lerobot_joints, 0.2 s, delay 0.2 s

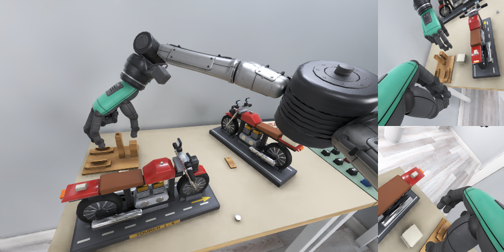R joints 120 13 -98 59 138 -76 -64, 577 51 176, -1 0 -100, -28 96 0, 62, tips 15 8 124, 24 85 125, 7 85 125, -10 40 66, -22 39 59. L joints 151 80 -105 104 123 -83 -25, 468 299 288, -1 -1 -100, -57 82 0, 0, tips 15 -42 124, 24 -50 126, 6 -49 124, -10 -42 60, -21 -40 54. Torso joints 136. Base. Camera 214 -23 431, 81 -24 -53, -24 -97 7
{"right_j1.pos": 120.0, "right_j2.pos": 12.8, "right_j3.pos": -98.4, "right_j4.pos": 58.7, "right_j5.pos": 137.6, "right_j6.pos": -75.9, "right_j7.pos": -64.3, "right_grip.pos": 64, "right_thumb_x.pos": 14.9, "right_thumb_y.pos": 8.4, "right_thumb_z.pos": 124.2, "right_index_x.pos": 23.8, "right_index_y.pos": 84.8, "right_index_z.pos": 125.2, "right_middle_x.pos": 6.7, "right_middle_y.pos": 85.2, "right_middle_z.pos": 125.0, "right_ring_x.pos": -9.7, "right_ring_y.pos": 40.1, "right_ring_z.pos": 65.7, "right_little_x.pos": -21.6, "right_little_y.pos": 39.0, "right_little_z.pos": 59.1, "left_j1.pos": 150.9, "left_j2.pos": 79.6, "left_j3.pos": -105.2, "left_j4.pos": 104.5, "left_j5.pos": 122.6, "left_j6.pos": -82.8, "left_j7.pos": -24.6, "left_grip.pos": 0, "left_thumb_x.pos": 15.2, "left_thumb_y.pos": -41.6, "left_thumb_z.pos": 123.8, "left_index_x.pos": 23.6, "left_index_y.pos": -50.2, "left_index_z.pos": 125.6, "left_middle_x.pos": 5.7, "left_middle_y.pos": -49.4, "left_middle_z.pos": 124.5, "left_ring_x.pos": -9.8, "left_ring_y.pos": -41.8, "left_ring_z.pos": 59.9, "left_little_x.pos": -21.0, "left_little_y.pos": -40.2, "left_little_z.pos": 54.5, "t1.pos": 136.3, "forward.pos": 0.0, "left.pos": 0.0, "turn_left.pos": 0.0}

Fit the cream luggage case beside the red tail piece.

{"right_j1.pos": 119.2, "right_j2.pos": 19.8, "right_j3.pos": -106.0, "right_j4.pos": 74.7, "right_j5.pos": 129.8, "right_j6.pos": -53.0, "right_j7.pos": -42.4, "right_grip.pos": 64, "right_thumb_x.pos": 15.0, "right_thumb_y.pos": 8.4, "right_thumb_z.pos": 124.2, "right_index_x.pos": 23.8, "right_index_y.pos": 85.0, "right_index_z.pos": 125.2, "right_middle_x.pos": 6.7, "right_middle_y.pos": 85.3, "right_middle_z.pos": 125.0, "right_ring_x.pos": -9.7, "right_ring_y.pos": 39.8, "right_ring_z.pos": 65.2, "right_little_x.pos": -21.4, "right_little_y.pos": 39.1, "right_little_z.pos": 58.7, "left_j1.pos": 150.8, "left_j2.pos": 79.7, "left_j3.pos": -105.2, "left_j4.pos": 104.5, "left_j5.pos": 122.6, "left_j6.pos": -82.7, "left_j7.pos": -24.6, "left_grip.pos": 0, "left_thumb_x.pos": 15.6, "left_thumb_y.pos": -44.6, "left_thumb_z.pos": 122.5, "left_index_x.pos": 22.8, "left_index_y.pos": -47.8, "left_index_z.pos": 124.2, "left_middle_x.pos": 5.6, "left_middle_y.pos": -48.1, "left_middle_z.pos": 124.1, "left_ring_x.pos": -9.9, "left_ring_y.pos": -41.9, "left_ring_z.pos": 59.5, "left_little_x.pos": -20.6, "left_little_y.pos": -40.1, "left_little_z.pos": 54.6, "t1.pos": 136.5, "forward.pos": 0.1, "left.pos": -0.1, "turn_left.pos": 0.0}
